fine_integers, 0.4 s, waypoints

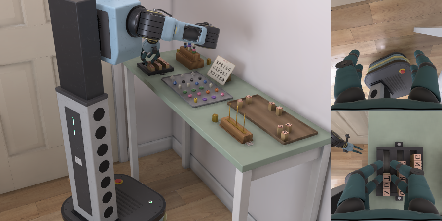R 371 106 880, 18 45 -88, 94 -34 2, 13, tips 19 -15 131, 19 15 131, -19 15 131, -19 -15 131. L 145 378 464, 0 0 -100, 87 -49 0, 112, tips 19 66 131, 19 -66 131, -19 -66 131, -19 66 131. Base. Camera -977 -1303 1626, 64 61 -47, 69 -73 -1
37134,10647,87964,-22965,-16165,-6048,1348,1858,-1483,13128,1857,1485,13129,-1857,1520,13125,-1857,-1532,13125,14472,37778,46421,-27112,-15847,-8,11170,1854,6610,13105,1857,-6608,13105,-1857,-6608,13105,-1857,6612,13102,0,0,0

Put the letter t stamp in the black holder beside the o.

37009,10315,87160,-22971,-16161,-6039,1368,1858,-1490,13132,1857,1503,13135,-1857,940,12935,-1857,-940,12929,14479,37805,46398,-27113,-15847,-3,11170,1854,6610,13104,1857,-6608,13104,-1857,-6608,13104,-1857,6613,13102,-2,-7,0
